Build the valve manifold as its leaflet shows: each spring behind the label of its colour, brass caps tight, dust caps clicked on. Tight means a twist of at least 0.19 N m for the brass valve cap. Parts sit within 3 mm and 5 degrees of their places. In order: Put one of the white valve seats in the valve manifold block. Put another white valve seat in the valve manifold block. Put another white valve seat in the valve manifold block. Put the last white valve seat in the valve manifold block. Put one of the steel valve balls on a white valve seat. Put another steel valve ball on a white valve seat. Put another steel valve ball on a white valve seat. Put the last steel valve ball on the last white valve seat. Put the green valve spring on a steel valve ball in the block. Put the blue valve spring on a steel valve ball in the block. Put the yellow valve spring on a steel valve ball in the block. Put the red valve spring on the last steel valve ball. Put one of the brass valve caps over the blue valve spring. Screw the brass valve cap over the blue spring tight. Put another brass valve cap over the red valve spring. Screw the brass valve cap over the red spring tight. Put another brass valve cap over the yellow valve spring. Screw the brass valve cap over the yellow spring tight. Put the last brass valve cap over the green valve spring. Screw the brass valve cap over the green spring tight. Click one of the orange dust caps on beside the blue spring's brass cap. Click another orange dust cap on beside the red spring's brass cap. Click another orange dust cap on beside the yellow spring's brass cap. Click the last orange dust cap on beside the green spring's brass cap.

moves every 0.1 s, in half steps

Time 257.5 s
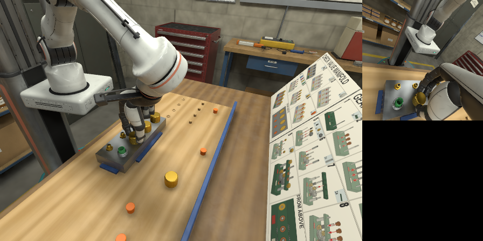C535 R471593365499600500450499586028t516542676i534591678m509591678r485561579l469560572e422502409

R497496501
hold
Rt514523493
hold
R497496501500504500500
R497496501500500500500t508513497i498493498m500494498
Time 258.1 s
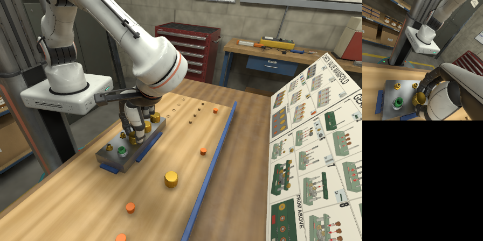C535 R471593365499600500450499586028t517542676i534591678m508591678r485561579l469560572e422502409

R497496501500490500500t500501500i500499500m500499500
R497496501500484500500t499499500i500501500m500501500
R497496501500484500500t499499500i500501500m500502500
R497496501500486500500t500499500i500502500m500502500
R499498502500490500500t500498500i500502500m500502500
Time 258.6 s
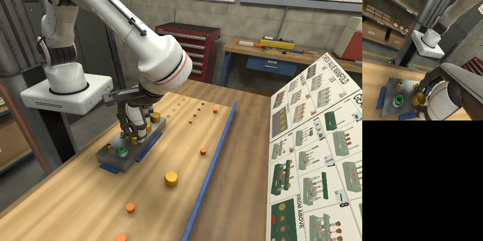C535 R471593365500600500440499580033t517539676i535594678m508593678r485561579l469560572e423501410

R500492500500492500500t500497499i500503499m500503499
R501476498500486500500i500501499
R508464492500474500500i500501500
R519468482500458500500t502499501r500498505l501498504
R528476471499448502500t503498501i499502501m500502501r501498505l500498504
